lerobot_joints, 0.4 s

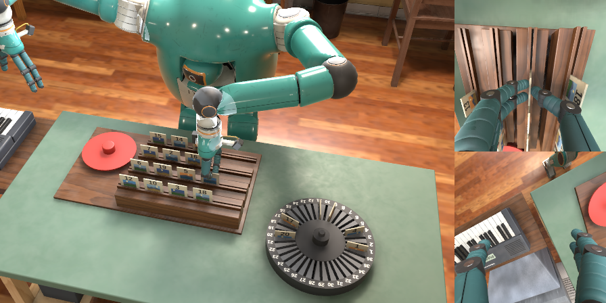R joints -48 83 90 114 -74 105 131, 272 -522 192, 0 0 -100, 48 88 0, 126, tips 0 -75 146, 12 74 147, -12 74 147. L joints 121 52 -84 105 -80 82 73, 473 58 92, 0 0 -100, 100 -10 0, 2, tips 0 9 146, 12 -9 147, -12 -10 146. Torso joints 389. Base. Camera 1322 217 1039, -70 -9 -71, -14 99 0
{"right_j1.pos": -47.8, "right_j2.pos": 83.3, "right_j3.pos": 90.0, "right_j4.pos": 114.3, "right_j5.pos": -74.0, "right_j6.pos": 104.8, "right_j7.pos": 130.9, "right_grip.pos": 100, "right_thumb_x.pos": 0.0, "right_thumb_y.pos": -74.9, "right_thumb_z.pos": 145.6, "right_index_x.pos": 11.5, "right_index_y.pos": 73.7, "right_index_z.pos": 146.7, "right_middle_x.pos": -11.5, "right_middle_y.pos": 73.7, "right_middle_z.pos": 146.7, "left_j1.pos": 120.7, "left_j2.pos": 51.9, "left_j3.pos": -83.8, "left_j4.pos": 104.7, "left_j5.pos": -79.8, "left_j6.pos": 82.5, "left_j7.pos": 72.7, "left_grip.pos": 2, "left_thumb_x.pos": 0.0, "left_thumb_y.pos": 9.2, "left_thumb_z.pos": 145.6, "left_index_x.pos": 11.5, "left_index_y.pos": -9.5, "left_index_z.pos": 146.8, "left_middle_x.pos": -11.5, "left_middle_y.pos": -10.4, "left_middle_z.pos": 146.4, "t1.pos": 389.2, "forward.pos": 0.0, "left.pos": 0.0, "turn_left.pos": 0.0}

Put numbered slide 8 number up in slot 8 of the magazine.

{"right_j1.pos": -47.8, "right_j2.pos": 83.4, "right_j3.pos": 90.0, "right_j4.pos": 114.3, "right_j5.pos": -74.0, "right_j6.pos": 104.8, "right_j7.pos": 131.0, "right_grip.pos": 100, "right_thumb_x.pos": 0.0, "right_thumb_y.pos": -74.9, "right_thumb_z.pos": 145.6, "right_index_x.pos": 11.5, "right_index_y.pos": 73.6, "right_index_z.pos": 146.8, "right_middle_x.pos": -11.5, "right_middle_y.pos": 73.6, "right_middle_z.pos": 146.8, "left_j1.pos": 121.8, "left_j2.pos": 53.7, "left_j3.pos": -82.6, "left_j4.pos": 104.7, "left_j5.pos": -77.9, "left_j6.pos": 84.0, "left_j7.pos": 72.7, "left_grip.pos": 0, "left_thumb_x.pos": 0.0, "left_thumb_y.pos": -4.9, "left_thumb_z.pos": 139.2, "left_index_x.pos": 11.5, "left_index_y.pos": 2.2, "left_index_z.pos": 142.0, "left_middle_x.pos": -11.5, "left_middle_y.pos": 0.2, "left_middle_z.pos": 142.6, "t1.pos": 389.2, "forward.pos": -0.1, "left.pos": 0.2, "turn_left.pos": 0.0}
